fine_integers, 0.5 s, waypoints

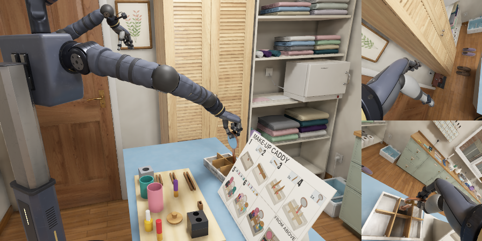R 465 -675 186, 3 -11 -99, 63 -77 11, 3, tips 12 37 125, 25 53 126, 6 57 126, -10 43 56, -22 42 51. L 590 41 577, 0 0 -100, -100 0 0, 96, tips 15 12 123, 21 -106 124, 4 -106 125, -13 -107 122, -28 -104 102. Base. Camera -603 -1008 632, 82 47 -32, 49 -87 -3
46475,-67495,18574,28480,10217,-167,265,1233,3721,12486,2458,5270,12574,631,5702,12562,-1001,4294,5594,-2157,4164,5065,59042,4080,57680,22219,-22209,-1,9600,1511,1199,12309,2106,-10567,12423,400,-10621,12529,-1251,-10687,12155,-2813,-10440,10221,0,0,0

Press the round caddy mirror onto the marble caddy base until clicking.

46654,-68987,17191,29278,10498,119,0,1459,5533,11856,2128,4250,12153,569,4773,12140,-1014,4310,5583,-2115,4167,5050,59016,4162,57720,22222,-22205,4,9600,1511,1198,12309,2106,-10567,12423,400,-10621,12529,-1251,-10687,12155,-2813,-10439,10220,102,-2,4
